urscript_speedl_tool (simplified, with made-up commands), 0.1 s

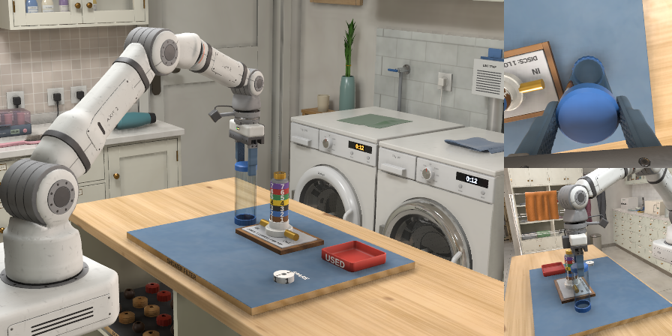R -12 513 1999, -1 100 0, -46 0 89, 57. Camera 683, 0 25 97, 100 -1 0

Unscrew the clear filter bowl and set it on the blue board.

speedl(in_tool([0.000, 0.000, 0.000, 0.00, 0.00, 0.00]), a=5)
rq_move(79)
